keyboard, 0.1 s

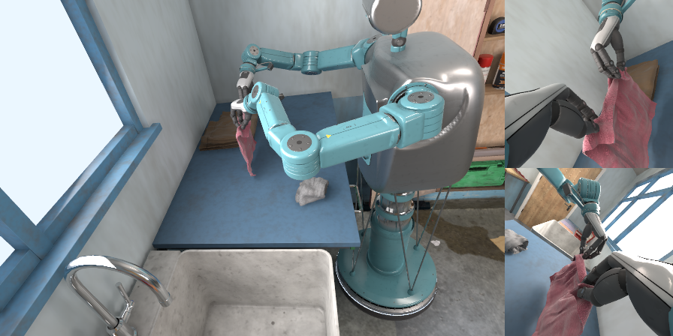R -116 536 1108, -12 95 -29, -34 -32 -88, 1, tips 18 38 124, 21 54 126, 9 54 126. L -135 536 968, -23 95 21, 69 31 -65, 1, tips 14 -36 125, 21 -51 126, 6 -53 127. Base. Camera 1634, -11 61 79, 99 17 0

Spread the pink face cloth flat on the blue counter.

R> d3 f8 x1 L> d3 f7 x1
